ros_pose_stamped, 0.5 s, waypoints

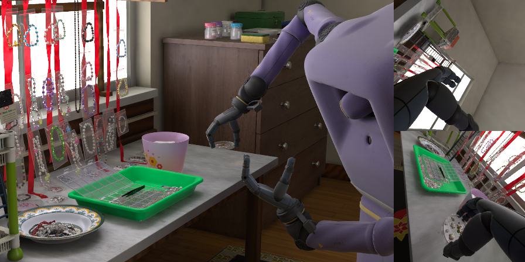R 418 -550 532, 1 1 -100, 99 -15 1, 60, tips 17 2 106, 26 78 107, 7 78 107. L 518 48 643, 0 0 100, -94 34 0, 83, tips 17 9 105, 26 -90 107, 7 -90 107. Camera 1070 1348 1043, -28 -93 -23, -96 28 2
right_pose: {position: {x: 0.4182, y: -0.5504, z: 0.5325}, orientation: {x: -0.757, y: -0.653, z: -0.006, w: 0.002}}
right_gripper: {position: 0.0602}
right_thumb: {thumb_x: 0.0169, thumb_y: 0.0018, thumb_z: 0.1060}
right_index: {index_x: 0.0263, index_y: 0.0776, index_z: 0.1066}
right_middle: {middle_x: 0.0072, middle_y: 0.0776, middle_z: 0.1066}
left_pose: {position: {x: 0.5178, y: 0.0483, z: 0.6428}, orientation: {x: 0.001, y: 0.000, z: 0.575, w: 0.818}}
left_gripper: {position: 0.0826}
left_thumb: {thumb_x: 0.0170, thumb_y: 0.0093, thumb_z: 0.1046}
left_index: {index_x: 0.0263, index_y: -0.0895, index_z: 0.1067}
left_middle: {middle_x: 0.0072, middle_y: -0.0895, middle_z: 0.1067}

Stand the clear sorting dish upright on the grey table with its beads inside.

right_pose: {position: {x: 0.3536, y: -0.6320, z: 0.4892}, orientation: {x: -0.817, y: -0.576, z: -0.006, w: 0.001}}
right_gripper: {position: 0.0458}
right_thumb: {thumb_x: 0.0169, thumb_y: 0.0118, thumb_z: 0.1063}
right_index: {index_x: 0.0263, index_y: 0.0701, index_z: 0.1065}
right_middle: {middle_x: 0.0072, middle_y: 0.0741, middle_z: 0.1065}
left_thumb: {thumb_x: 0.0171, thumb_y: 0.0092, thumb_z: 0.1046}
left_index: {index_x: 0.0263, index_y: -0.0895, index_z: 0.1066}
left_middle: {middle_x: 0.0072, middle_y: -0.0907, middle_z: 0.1066}
